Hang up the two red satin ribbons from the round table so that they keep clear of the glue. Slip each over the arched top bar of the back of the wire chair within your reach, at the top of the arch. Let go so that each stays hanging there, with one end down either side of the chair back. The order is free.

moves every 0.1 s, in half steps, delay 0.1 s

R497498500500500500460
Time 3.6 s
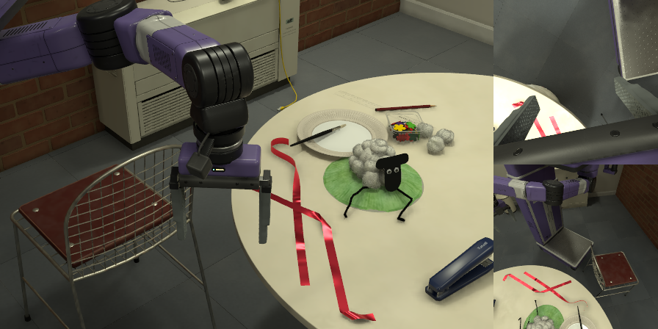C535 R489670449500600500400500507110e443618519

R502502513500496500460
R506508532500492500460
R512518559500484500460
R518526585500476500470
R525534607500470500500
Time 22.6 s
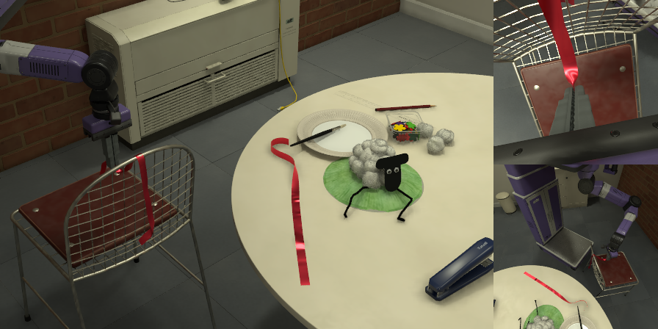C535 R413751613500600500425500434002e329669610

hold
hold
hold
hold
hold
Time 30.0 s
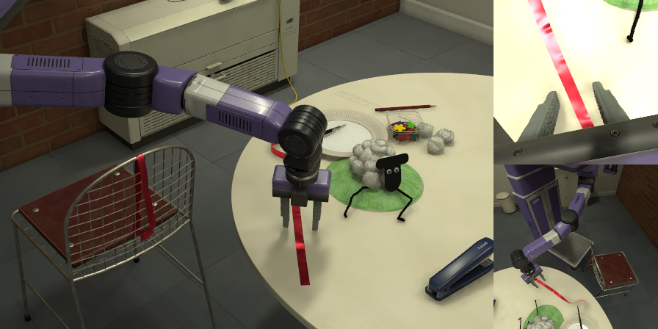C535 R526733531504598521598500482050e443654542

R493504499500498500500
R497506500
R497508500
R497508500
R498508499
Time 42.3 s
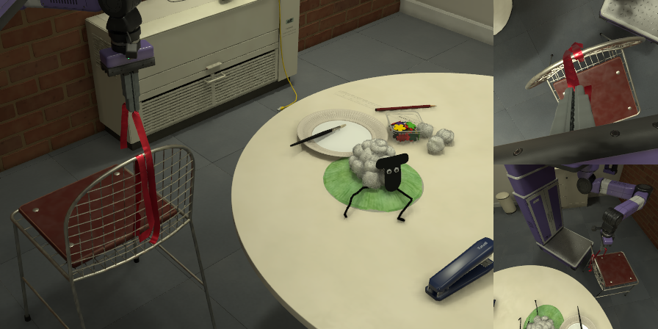C535 R433700598500600500414500448002e350637617

R483522507
R471530517
R462536531
R460546539
R464556541
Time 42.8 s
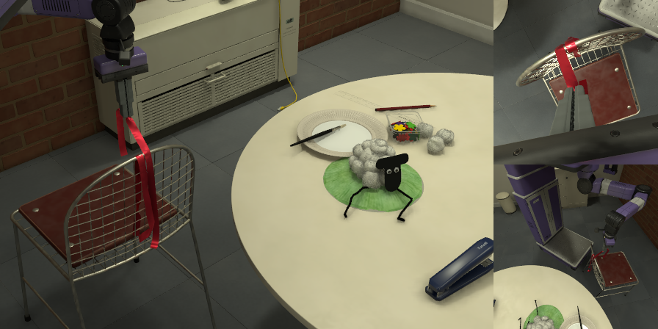C535 R426708603500600500414500448002e341643617

R471568533
R480576523
R492580509e490552494
R503578497e502552494
R512566484e515546495
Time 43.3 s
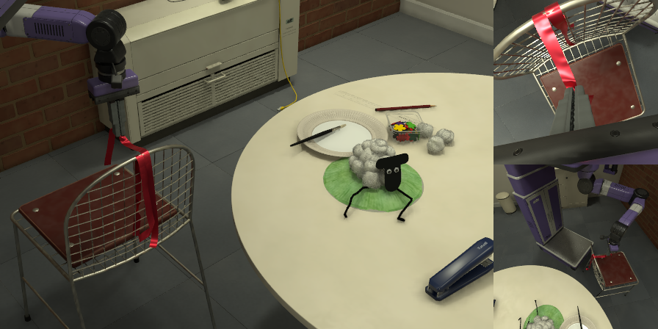C535 R421729609500600500414499448002e337656615

R517552478e520536496
R516538479e518524497
R513524485
R508510491
hold
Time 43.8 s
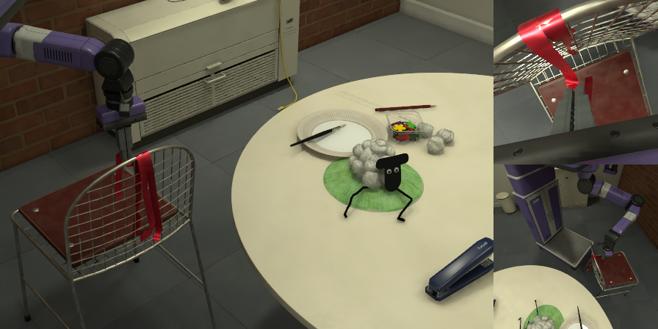C535 R425741605500600500414500448002e341662614

hold
hold
hold
hold
hold
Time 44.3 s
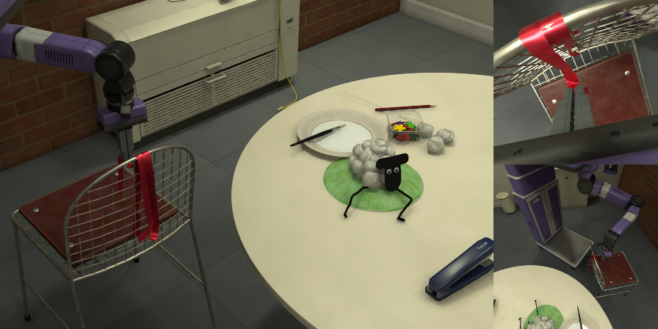C535 R425741605500600500414500448002e341662614

hold
hold
hold
hold
hold
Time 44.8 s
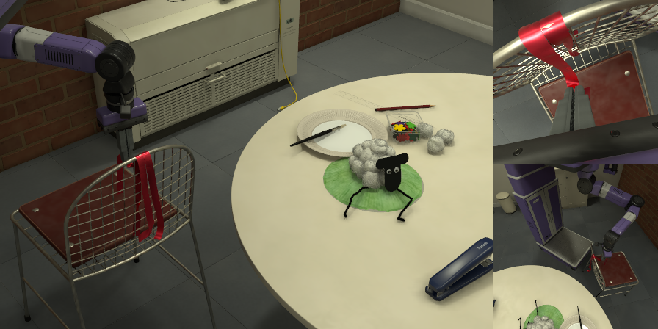C535 R425741605500600500414500448002e341662614

hold
hold
hold
R500498500500500500522
hold
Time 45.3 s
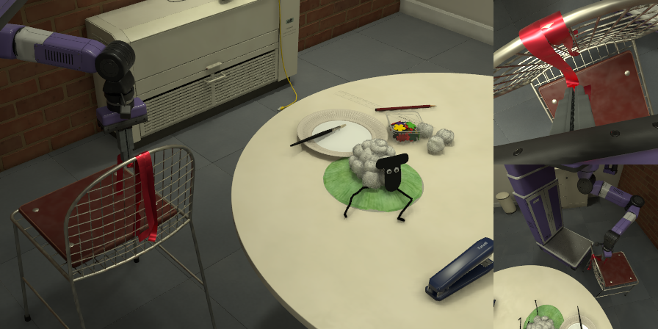C535 R425741605500600500414500448002e341662614

hold
hold
hold
hold
hold
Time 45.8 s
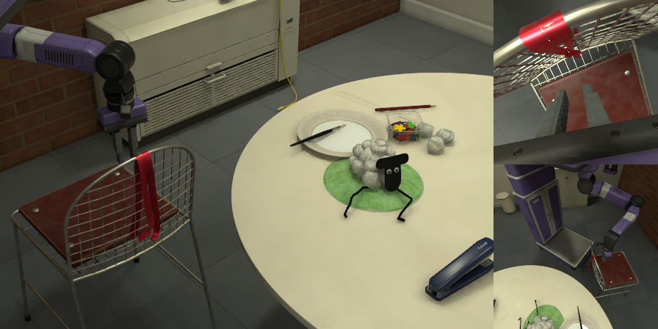C535 R425741605500600500414500448024e341662614

R497482500500500500540
R495462503500500500540
R493440508500500500540
R491424511500500500540
R488404514500500500540
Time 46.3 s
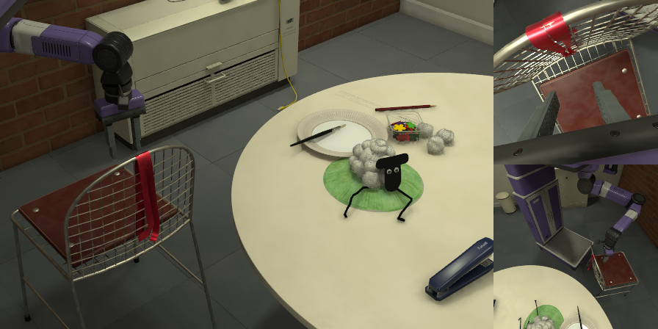C535 R423732606500600500414500448073e339655615

R487392515500500500529
R485388517
R487390515e486446501
R488402514
R489418512
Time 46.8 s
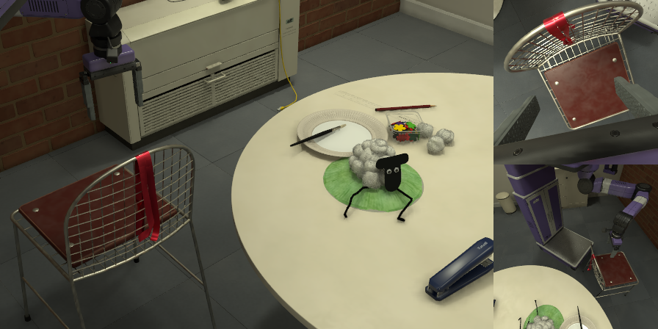C535 R420703610500600500414501448110e334639616

R492440509
R496460505
R499478502
R498492499
hold
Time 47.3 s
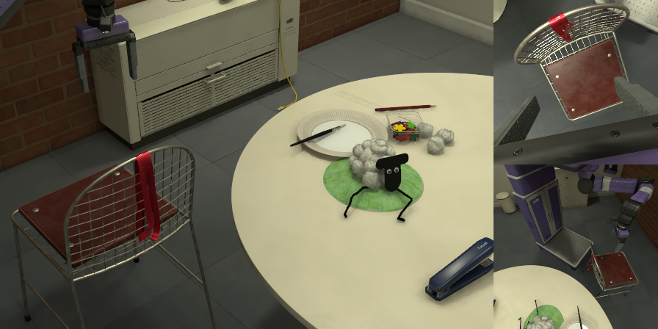C535 R418691612500600500414500448110e334633615

hold
hold
hold
hold
hold
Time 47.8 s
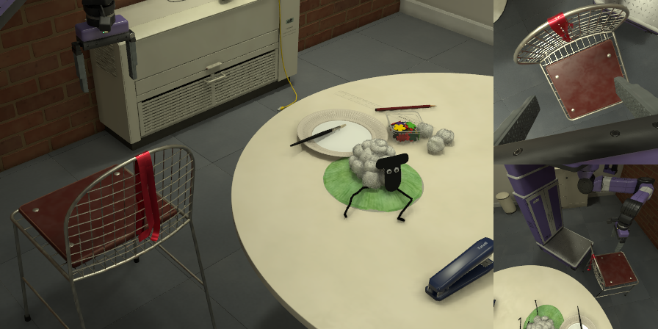C535 R418691612500600500414500448110e334633615

hold
hold
hold
hold
hold
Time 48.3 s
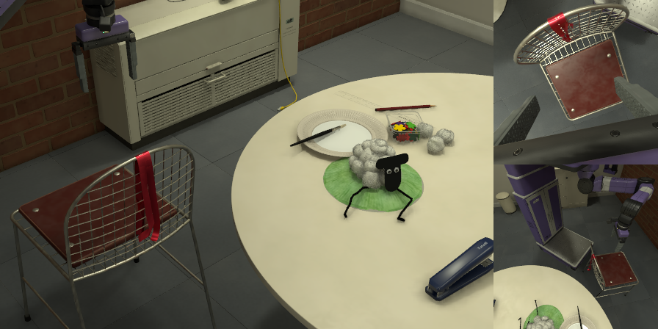C535 R418691612500600500414500448110e334633615

done
